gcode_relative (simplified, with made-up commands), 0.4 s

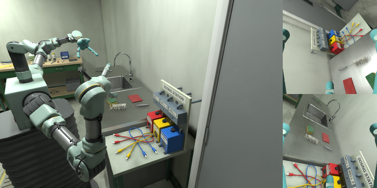R 308 -364 1331, 52 83 -18, 85 -50 14, 142, tips 0 -82 147, 71 41 147, -71 41 147. L 445 196 1392, 2 -93 -38, -89 16 -43, 142, tips 0 82 147, 71 -41 147, -71 -41 147. Base. Camera 51 -1006 1580, 54 73 -42, 80 -60 -2

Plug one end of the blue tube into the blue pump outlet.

T1 G91 G1 X24.9 Y-7.0 Z-31.7 A4.2 B9.9 C-1.2 S123.3
T1 M100 (thumb) 0.0 12.0 0.0
T1 M100 (index) -10.0 -6.0 0.0
T1 M100 (middle) 10.0 -6.0 0.0
T2 G91 G1 X0.5 Y-0.1 Z-0.1
